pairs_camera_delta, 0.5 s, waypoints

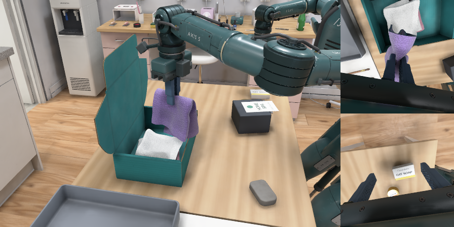R 381 -217 1322, 2 87 50, 99 4 -12, 97. L 8 -39 820, 3 87 49, 62 -40 67, 10. Base. Camera 1411, -3 -87 -50

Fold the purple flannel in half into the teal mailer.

R: position x=+1 y=+0 z=-1 | L: position x=-20 y=+4 z=-2 rotation rx=-0.3 ry=-16.4 rz=-9.1 grip=-4 | base forward=+0 left=+0 turn_left=+0.0
